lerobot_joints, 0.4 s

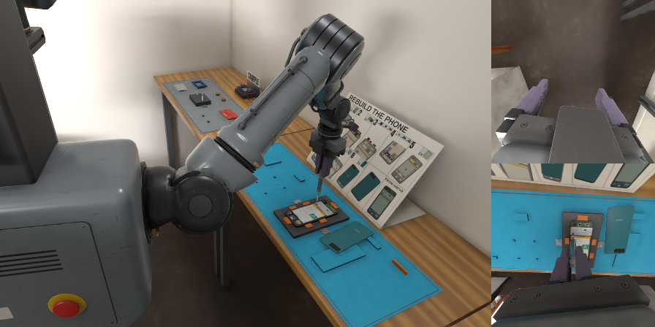R joints -25 136 -23 91 -33 40 -5, 397 -635 971, 0 0 -100, -88 -48 0, 14. L joints 22 -7 -40 87 26 -110 15, 463 -22 772, 0 0 -100, 0 -100 0, 94. Torso joints 357. Base. Camera -428 -226 1572, 82 -17 -55, -19 -98 3
{"right_j1.pos": -24.6, "right_j2.pos": 135.7, "right_j3.pos": -22.9, "right_j4.pos": 90.7, "right_j5.pos": -33.5, "right_j6.pos": 40.2, "right_j7.pos": -4.7, "right_grip.pos": 15, "left_j1.pos": 21.5, "left_j2.pos": -7.2, "left_j3.pos": -40.5, "left_j4.pos": 86.9, "left_j5.pos": 26.2, "left_j6.pos": -109.8, "left_j7.pos": 15.4, "left_grip.pos": 100, "t1.pos": 356.9, "forward.pos": 0.0, "left.pos": 0.0, "turn_left.pos": 0.0}

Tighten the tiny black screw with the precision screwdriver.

{"right_j1.pos": -24.6, "right_j2.pos": 135.8, "right_j3.pos": -23.2, "right_j4.pos": 90.8, "right_j5.pos": -33.0, "right_j6.pos": 40.2, "right_j7.pos": -56.4, "right_grip.pos": 5, "left_j1.pos": 21.5, "left_j2.pos": -7.2, "left_j3.pos": -40.4, "left_j4.pos": 86.8, "left_j5.pos": 26.2, "left_j6.pos": -109.7, "left_j7.pos": 15.3, "left_grip.pos": 100, "t1.pos": 357.2, "forward.pos": 0.2, "left.pos": 0.1, "turn_left.pos": 0.0}
